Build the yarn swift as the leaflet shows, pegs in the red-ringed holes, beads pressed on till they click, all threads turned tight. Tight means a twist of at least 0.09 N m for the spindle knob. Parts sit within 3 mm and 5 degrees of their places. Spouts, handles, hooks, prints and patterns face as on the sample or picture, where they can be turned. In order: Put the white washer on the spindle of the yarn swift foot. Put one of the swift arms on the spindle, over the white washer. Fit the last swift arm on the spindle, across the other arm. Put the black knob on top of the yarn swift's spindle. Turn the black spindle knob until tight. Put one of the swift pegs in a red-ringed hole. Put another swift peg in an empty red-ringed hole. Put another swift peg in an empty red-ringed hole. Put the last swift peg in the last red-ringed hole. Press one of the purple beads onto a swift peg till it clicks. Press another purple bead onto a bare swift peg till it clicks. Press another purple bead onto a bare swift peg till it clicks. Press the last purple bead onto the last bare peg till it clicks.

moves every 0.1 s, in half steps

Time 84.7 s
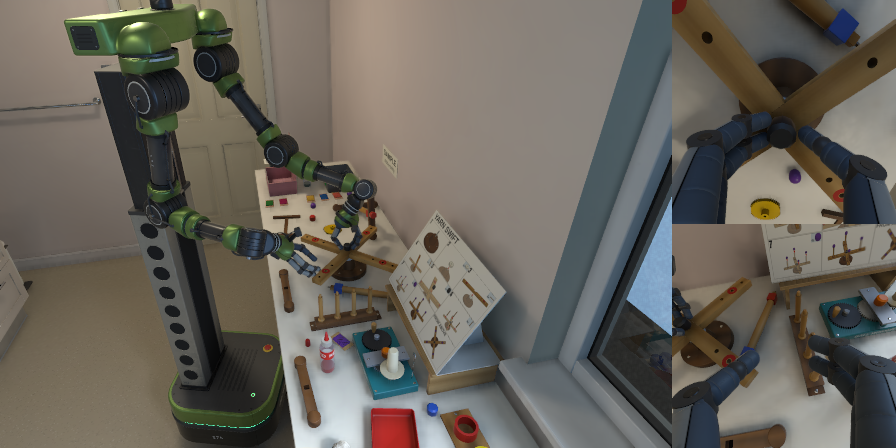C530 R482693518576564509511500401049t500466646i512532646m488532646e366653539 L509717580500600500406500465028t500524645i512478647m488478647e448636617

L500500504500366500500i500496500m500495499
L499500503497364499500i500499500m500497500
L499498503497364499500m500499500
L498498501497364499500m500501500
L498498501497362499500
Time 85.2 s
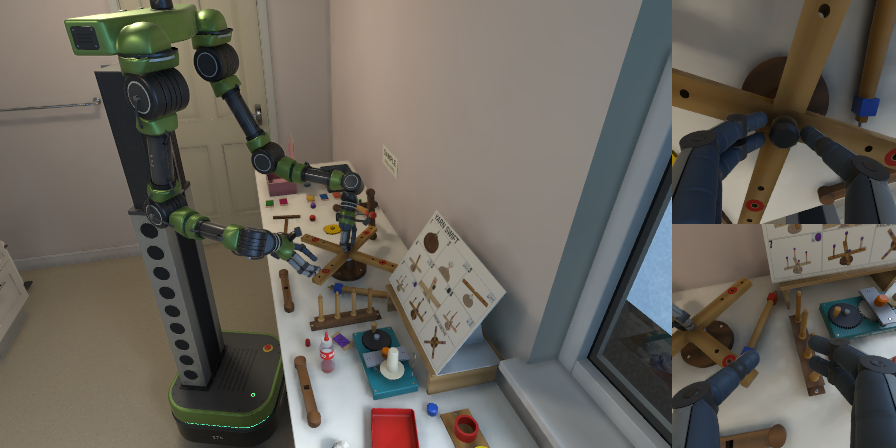C530 R482693518576564509511500401049t500466646i512532646m488532646e366653538 L510717580500600501476501403033t500525645i512475646m488474646e433647625

L498498501497364499500
L499500503499364498500
L498498501499368498500
L498498501499374498500
L499496498497408497500t500501500
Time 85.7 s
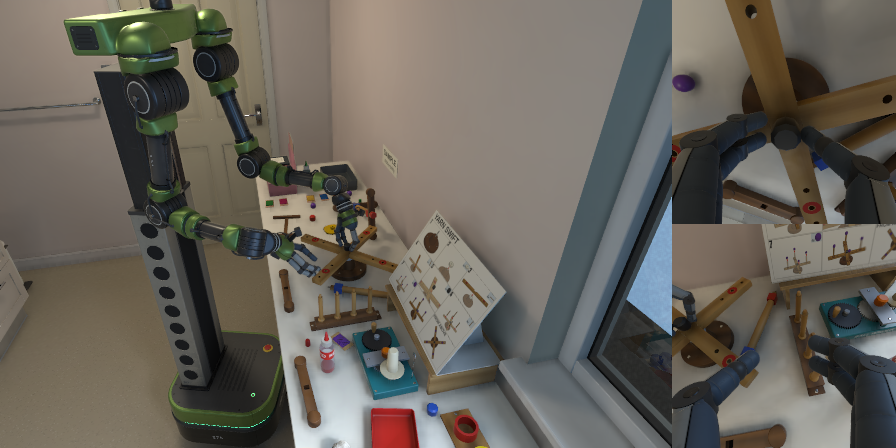C530 R482693518576564509511500401049t500466646i512532646m488532646e367653538 L510717581499600501567501426033t500526645i512475646m488475646e419652628

L501498497497448497500t500501500
hold
hold
hold
L496498501
Lt500496500i500504500m500504500
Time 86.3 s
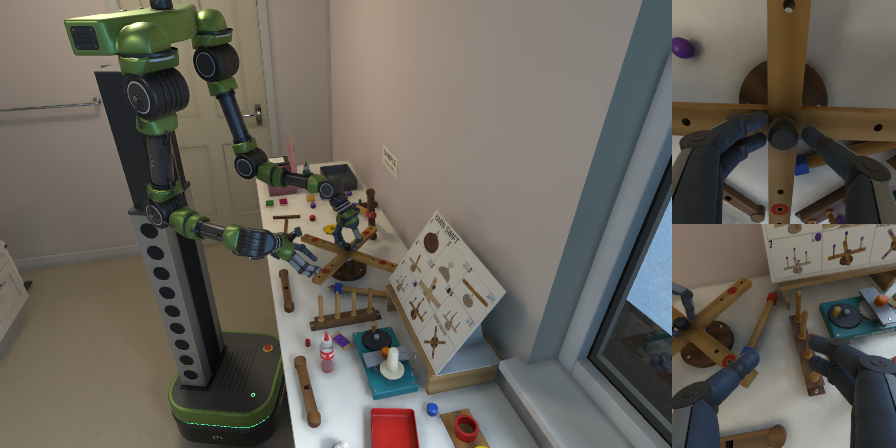C530 R482693518576564509511500401049t500466646i512532646m488532646e367653538 L510717581500600500582500443034t500526645i512475646m488475646e418652627

hold
L498498501500502500500i500504500m500504500
L498500501500506500500t500496500i500504500m500504500
L498500501500514500500t500501500i500504500m500504500
L498500501500528500500i500504500m500504500
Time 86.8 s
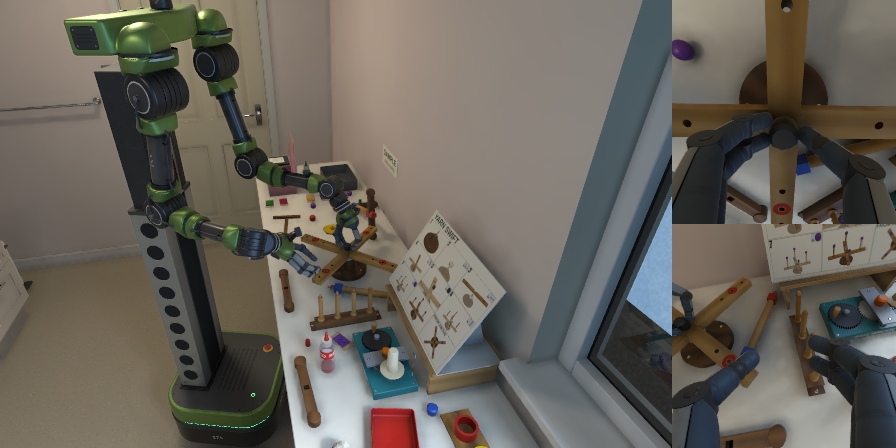C530 R482693518576564509511500401049t500466646i512532646m488532646e367653538 L510717580500600500580500440025t500523645i512481646m488480646e418652628

L496498501500548500500i500504500m500499500
L498498501500578500500i500504500m500499500
L498498501500602500500t500496499i500503499m500503499
L499500498500618500500t500490497i500505498m500507498
L499498498500624500500i500504498
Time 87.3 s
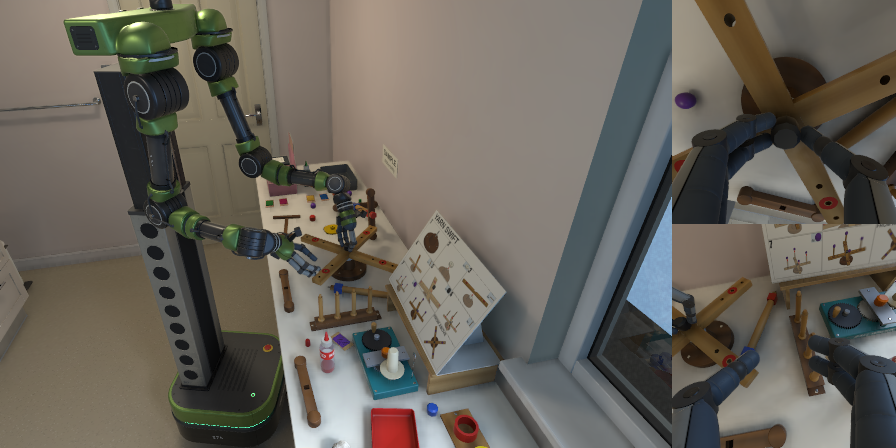C530 R482693518576564509511500401049t500466646i512532646m488532646e367653538 L510717581500600501537501407023t500524645i512484646m488483646e423651627

L499498498497626499500i500505498m500505499
L497498499498626501500t500490497i500508497m500507498
L496498500498626501500t500489497i500509497m500508498
L496496500498626501500t500488496i500510496m500509497
L496498500498624501500t500488496i500511496m500510497
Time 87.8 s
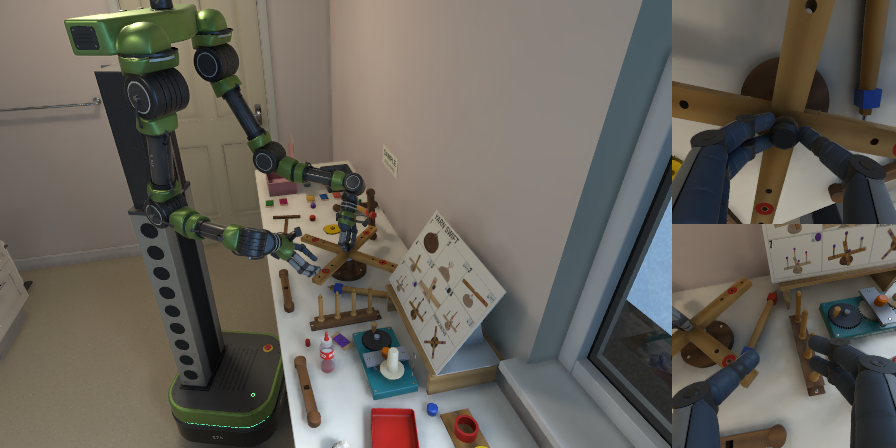C530 R482693518576564509511500401049t500466646i512532646m488532646e366653538 L510717580501600500449501414021t500521644i512483646m488483646e438644623

L496498500501624502500
L494496500501624502500
L494496500501626502500t500492498i500508498m500507498
L494498500501626502500i500508497
L492496501501610502500t500490497i500510497m500509497
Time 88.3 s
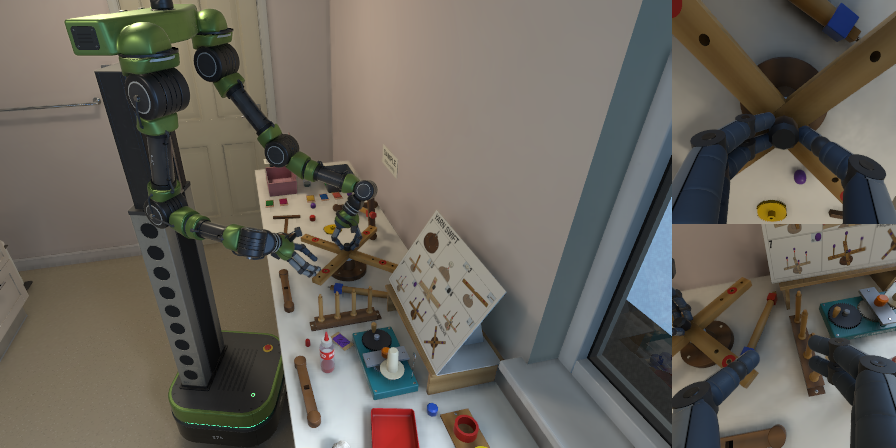C530 R482693518576564509511500401049t500466646i512532646m488532646e366653539 L510717580501600500401501487021t500521644i512483646m488483646e451634615

L493496503501572502500t500488496i500511496m500510496
L494498502501536502500t500489496m500511496
L494498502i500512495
hold
hold
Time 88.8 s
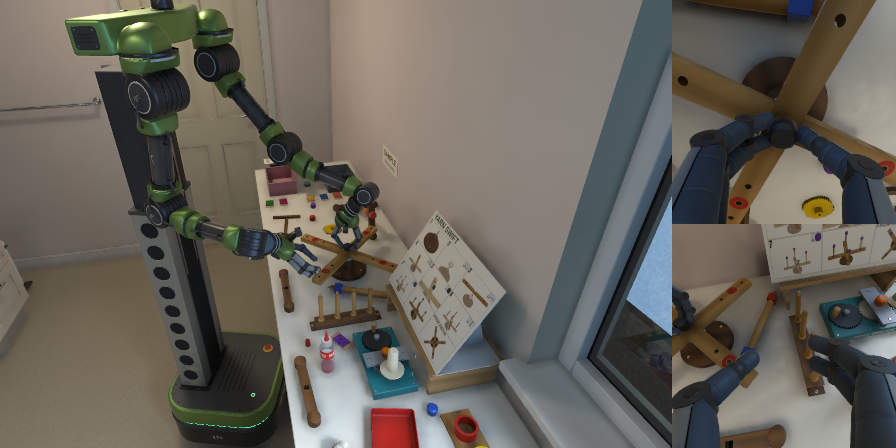C530 R482693518576564509511500401049t500466646i512532646m488532646e366653539 L510717580500600500402500519021t500520644i512482646m488482646e453631611

L496498501
hold
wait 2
Lt500491497i500512496
L494498502499494498500t500496498i500506498m500506498
L494498502499488498500t500501500i500499500m500499500
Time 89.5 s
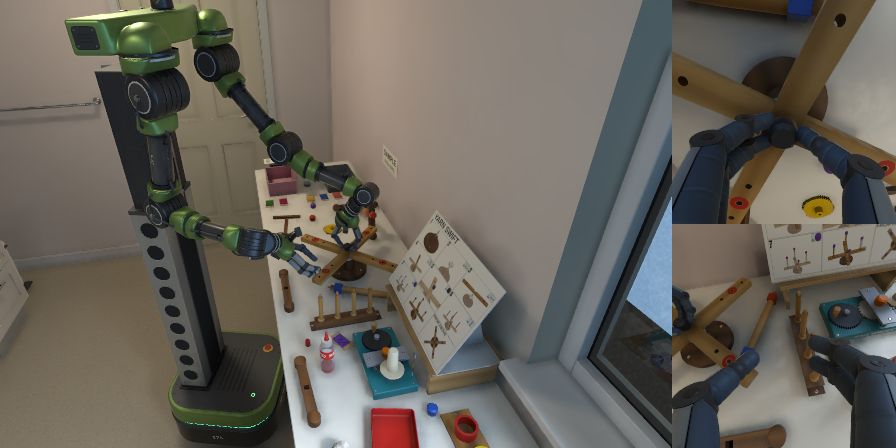C530 R482693518576564509511500401049t500466646i512532646m488532646e366653539 L510717580500600500402500519021t500521644i512482646m488482646e453631611

L494498502499468498500t500501500i500498500m500498500
L496498501500448500500t500503500i500498500m500498500
L498498501500418500500t500503500i500498500m500498500
L501500502500396500500t500502500
L501500502499382498500t500499500
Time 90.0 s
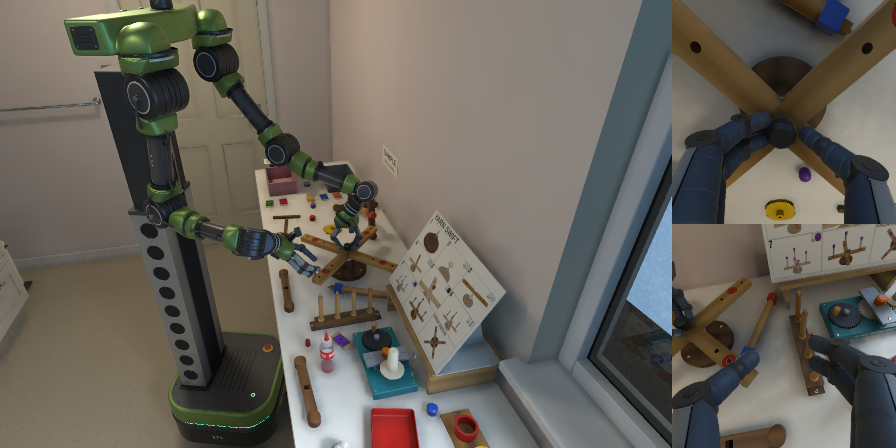C530 R482693518576564509511500401049t500466646i512532646m488532646e366653539 L509717580500600501402500478028t500524644i512478647m488478647e450635615

L501498502497376499500t500499500i500498500m500498500
L498498501497376499500t500501501i500498500m500497500
L498498501498376501500t500502501i500498500
L498498501498376501500t500502501
L498498501498376501500
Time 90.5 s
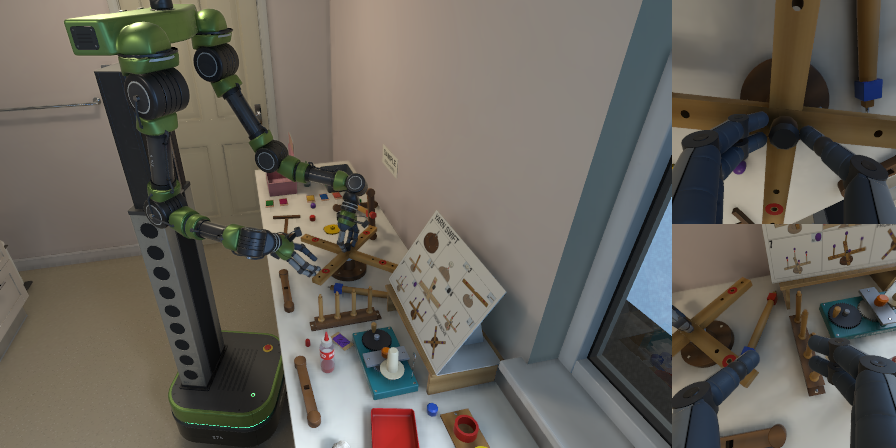C530 R482693518576564509511500401049t500466646i512532646m488532646e366653539 L510717580500600501456501410032t500525645i512476647m488476647e437644623

L498498501497374499500t500501500
L498498501499374498500
L496498501499376498500t500501500
L496498501499376498500
L498498501497376499500
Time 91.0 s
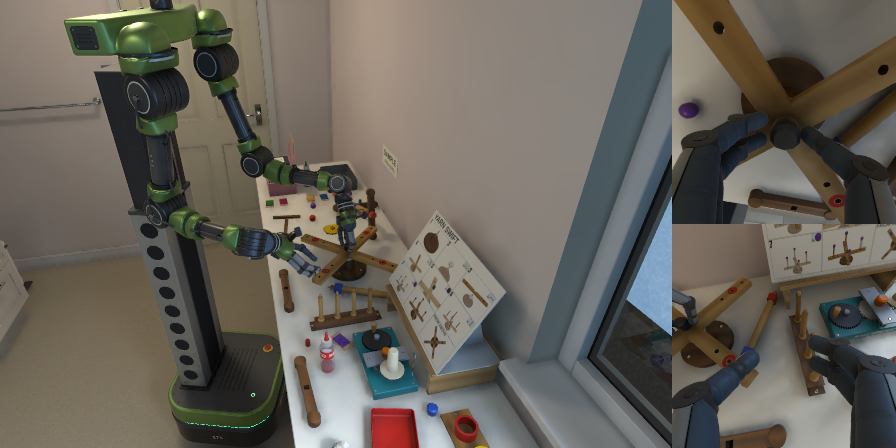C530 R482693518576564509511500401049t500466646i512532646m488532646e367653538 L510717581499600501543501410033t500526645i512476647m488475647e422651627

L500498500497382497500
L499498498497416497500
hold
L497498499
hold
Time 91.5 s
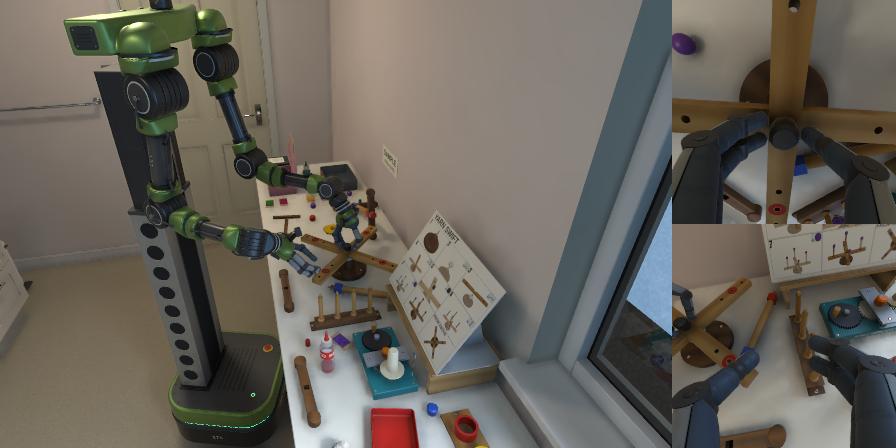C530 R482693518576564509511500401049t500466646i512532646m488532646e367653538 L510717581500600499584499446033t500526645i512476647m488475647e417652627

L499498503500498500500
hold
hold
hold
L498498501500502500500t500495500i500505500m500505500
hold
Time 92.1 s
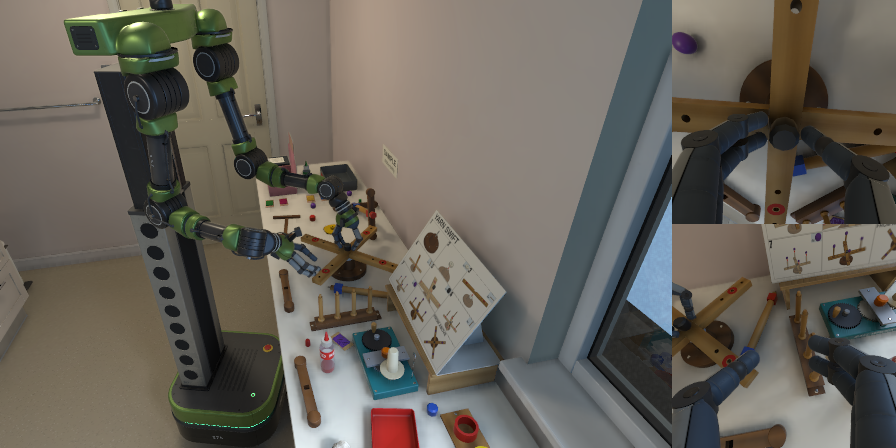C530 R482693518576564509511500401049t500466646i512532646m488532646e367653538 L510717581500600500584500446032t500525645i512476647m488476647e417652627

L498500501500506500500i500505500m500505500
L498500501500510500500t500501500i500505500m500505500
L496500501500524500500t500501500i500505500m500505500
L496498501500540500500i500505500m500501500
L498498501502570499500i500505500
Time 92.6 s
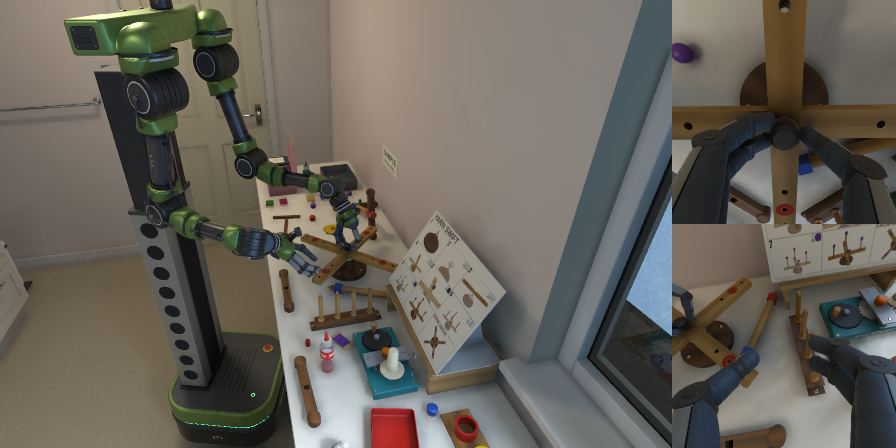C530 R482693518576564509511500401049t500466646i512532646m488532646e367653538 L510717581500600500577500436024t500524646i512483647m488482647e418652628

L497500499500596500500t500496499i500502499m500503499
L497500499500614500500t500490497i500505498m500507498
L499500496498622501500m500507498
L497498499498626501500m500505498
L496498500498626501500t500491497i500506498m500506498
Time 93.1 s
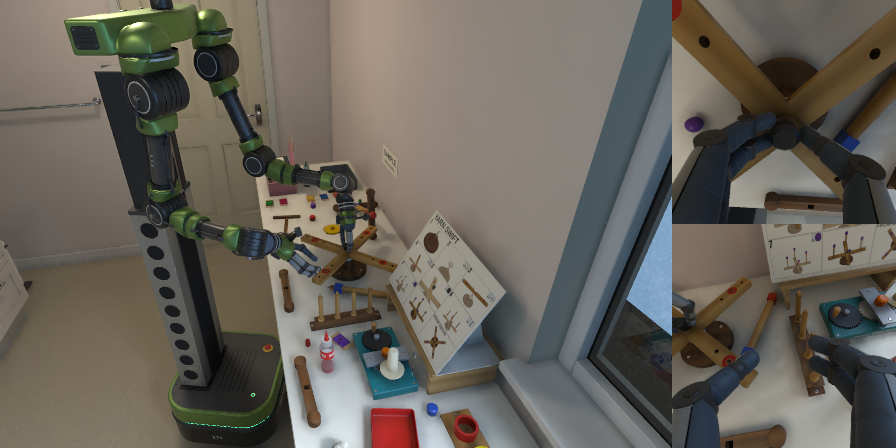C530 R482693518576564509511500401049t500466646i512532646m488532646e367653538 L510718581500600501511501401022t500523645i512484647m488483646e427649626

L496498500498626501500t500490497i500508497m500507498
L496498500498626501500t500489497m500508498
L494498500498626501500t500488496i500509496m500509497
L494498500500624500500t500487495i500510496m500510496
L494498500500624500500t500486495i500511496m500511496
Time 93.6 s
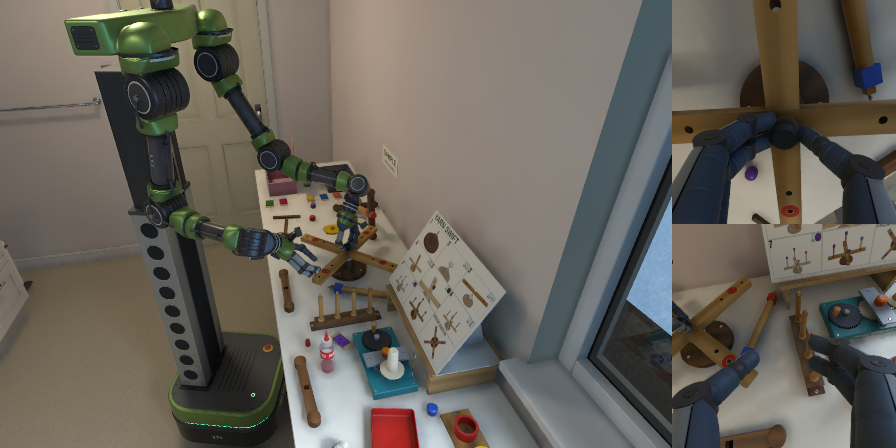C530 R482693518576564509511500401049t500466646i512532646m488532646e366653539 L510718580501600500428501430021t500522645i512484646m488483646e443641621

L494498500501624502500
L493496503501626502500t500487496m500512496
L493496503501618502500
L493496503501584502500
L494496502501546502500
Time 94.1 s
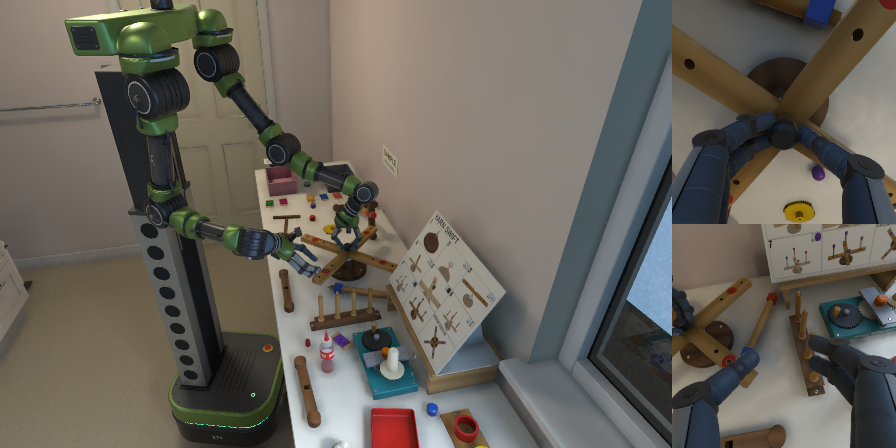C530 R482693518576564509511500401049t500466646i512532646m488532646e366653539 L510718580501600500400501507020t500520644i512483647m488483647e452633613

hold
Li500513495
hold
hold
L496498501500500500500
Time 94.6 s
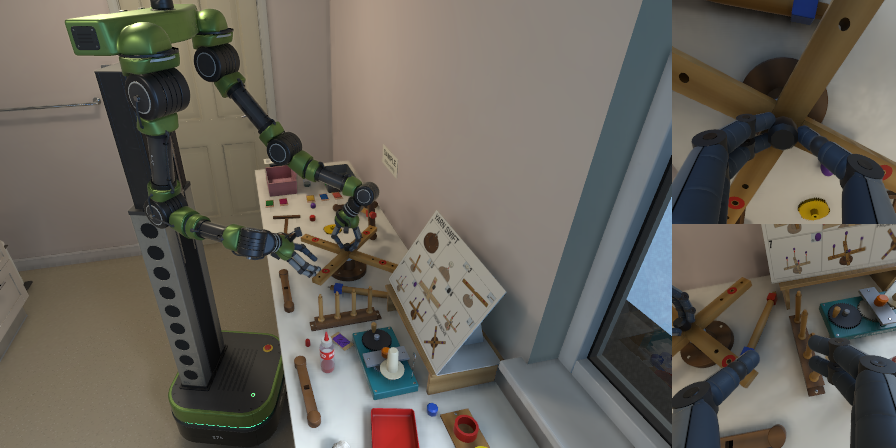C530 R482693518576564509511500401049t500466646i512532646m488532646e366653539 L510718580500600500401500515020t500520645i512483647m488482647e453632612

hold
hold
hold
L494498502500494500500t500493498i500508497m500508497
L494498502500486500500t500499500i500501500m500502500
L495498504500468500500t500501500i500499500m500499500
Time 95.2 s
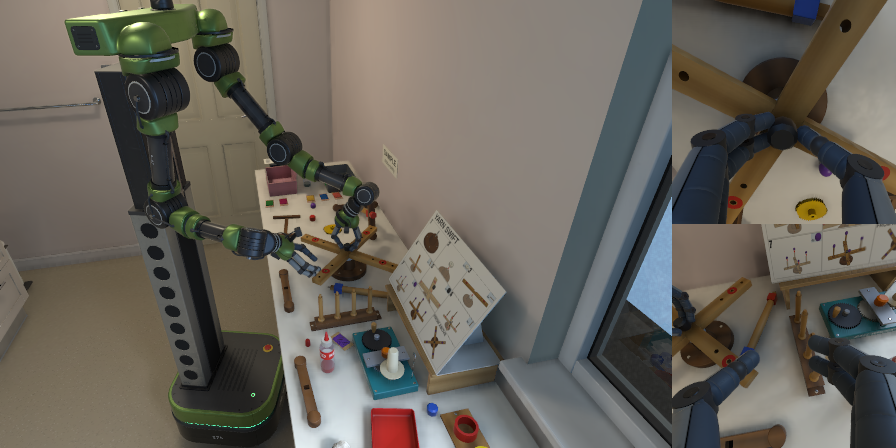C530 R482693518576564509511500401049t500466646i512532646m488532646e366653539 L509717580500600500401500511022t500521645i512482647m488481647e453632612

L497498503499446498500t500503500i500498500m500498500
L499498503499412498500t500504500i500497500m500497500
L501500502499384498500t500504500
L501500502500366500500t500501500i500498500m500498500
L501498502498356501500
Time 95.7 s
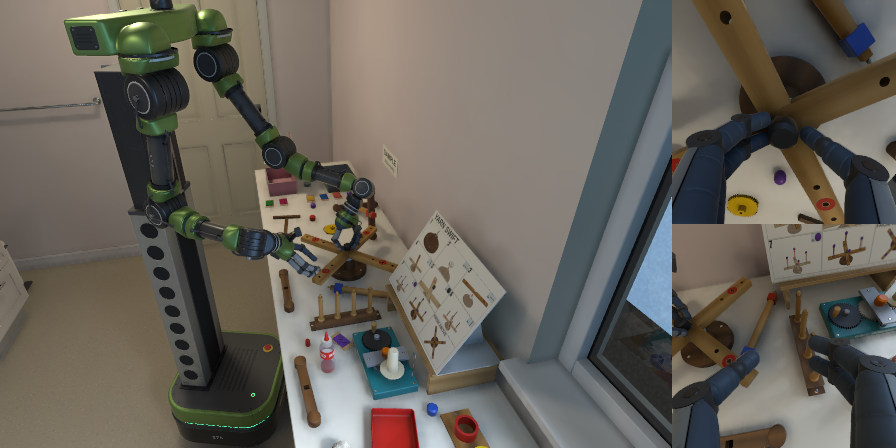C530 R482693518576564509511500401049t500466646i512532646m488532646e366653539 L510718580501600501416501445030t500525645i512478647m488478647e447638618

L498496501498354501500i500497499m500497499
L498496501497354499500t500501500
L498496501497356499500
L498498501497356499500i500499500m500499500
L498498501497356499500
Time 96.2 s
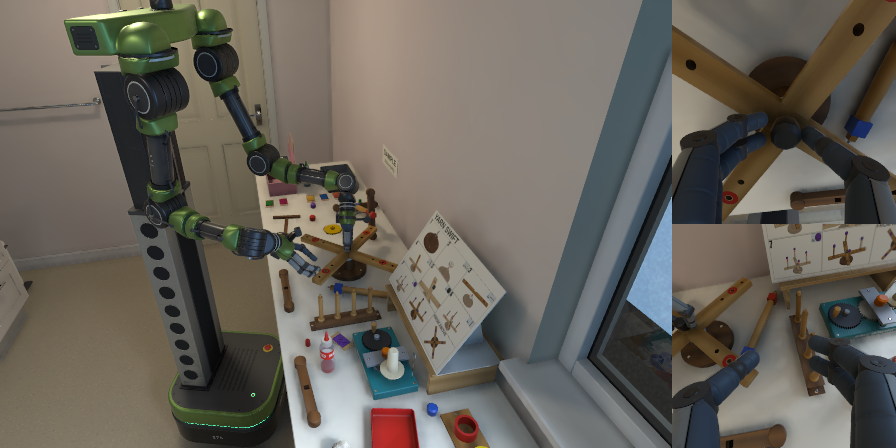C530 R482693518576564509511500401049t500466646i512532646m488532646e366653538 L510718581499600501506501400033t500525645i512476646m488475646e430648626

L498498501497358499500
L500498500499364496500
L500496500499370496500
L501496497499402496500
L501496497497442497500t500500501
